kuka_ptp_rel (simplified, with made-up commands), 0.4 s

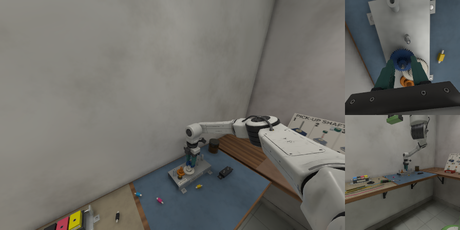R joints 81 85 -114 62 -82 66 92, 713 -435 967, 0 0 -100, -93 37 0, 37. Torso joints 565. Base. Camera 493 117 1524, 51 -78 -37, -84 -55 0

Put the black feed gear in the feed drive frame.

PTP_REL {A1 0.46, A2 1.27, A3 0.39, A4 1.46, A5 0.39, A6 0.74, A7 0.68}
GRIP(39.5)
